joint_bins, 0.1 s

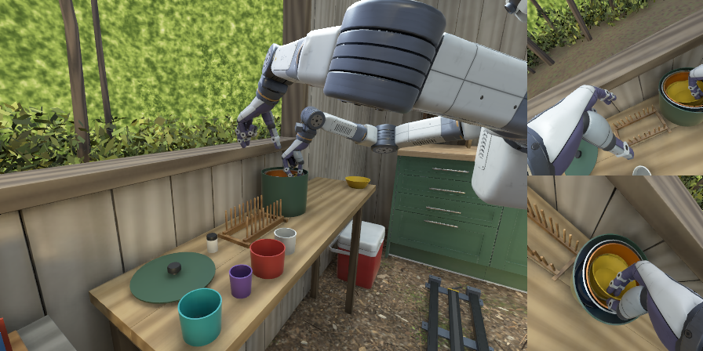R joints 73 15 -63 74 51 -91 45, 646 -43 138, -25 -2 -97, 96 8 -25, 7, tips 15 35 124, 24 56 126, 7 59 125, -10 43 56, -22 42 51. L joints 106 52 -93 95 83 -63 52, 632 209 284, 0 -25 -97, -100 0 0, 96, tips 15 9 124, 23 -102 125, 6 -102 125, -10 -40 66, -21 -39 60. Torso joints 655. Base. Camera 226 785 362, 55 -80 -24, -82 -57 0

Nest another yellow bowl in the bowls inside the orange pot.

128 128 128 128 128 128 128 36 128 128 128 128 128 128 127 128 129 128 128 130 128 128 128 128 128 128 128 128 128 128 254 128 128 128 128 128 128 128 128 128 128 128 128 128 128 128 128 128 128 128
